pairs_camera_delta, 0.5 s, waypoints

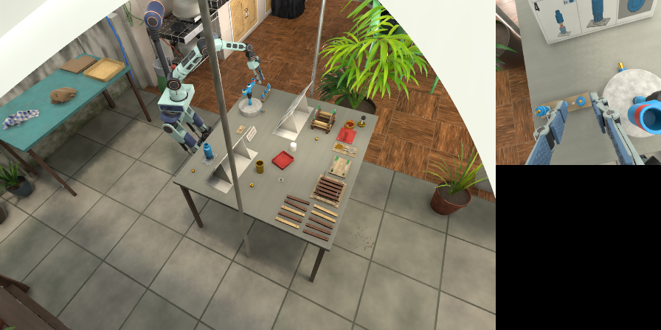R 106 -710 2349, 39 69 60, -46 72 -52, 44. Base. Camera 1638, -7 -61 -79

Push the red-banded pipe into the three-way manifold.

position x=+18 y=+81 z=+100 rotation rx=-0.3 ry=+1.5 rz=-0.1 | base forward=+0 left=+0 turn_left=+0.0
